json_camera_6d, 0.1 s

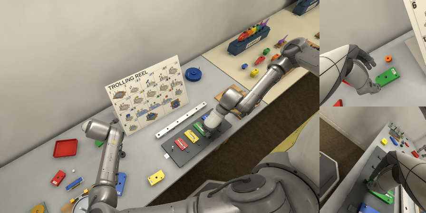R 259 143 1011, 1 58 81, -78 51 -36, 0, tips 17 40 134, 17 62 135, 7 49 68, -11 46 60. L -306 139 962, 2 58 82, 74 54 -40, 49, tips 13 -18 134, 26 -84 135, 7 -83 135, -11 -43 71. Base. Camera 952, -1 -58 -81
{"right": {"position": [0.259, 0.143, 1.011], "rotation": [0.630, 0.628, -0.457, -0.776, 0.514, -0.365], "gripper": 0.000, "thumb": [0.017, 0.040, 0.134], "index": [0.017, 0.062, 0.135], "middle": [0.007, 0.049, 0.068], "ring": [-0.011, 0.046, 0.060]}, "left": {"position": [-0.306, 0.139, 0.962], "rotation": [0.675, -0.611, 0.414, 0.738, 0.544, -0.401], "gripper": 0.049, "thumb": [0.013, -0.018, 0.134], "index": [0.026, -0.084, 0.135], "middle": [0.007, -0.083, 0.135], "ring": [-0.011, -0.043, 0.071]}, "base": [0.000, 0.000, 0.000]}

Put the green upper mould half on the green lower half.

{"right": {"position": [0.260, 0.143, 1.010], "rotation": [0.630, 0.628, -0.456, -0.776, 0.514, -0.365], "gripper": 0.000, "thumb": [0.017, 0.064, 0.125], "index": [0.022, 0.037, 0.123], "middle": [0.007, 0.049, 0.067], "ring": [-0.011, 0.046, 0.060]}, "left": {"position": [-0.307, 0.149, 0.995], "rotation": [0.678, -0.602, 0.422, 0.735, 0.550, -0.396], "gripper": 0.050, "thumb": [0.013, -0.018, 0.134], "index": [0.026, -0.084, 0.135], "middle": [0.007, -0.083, 0.135], "ring": [-0.011, -0.043, 0.071]}, "base": [0.000, 0.000, 0.000]}
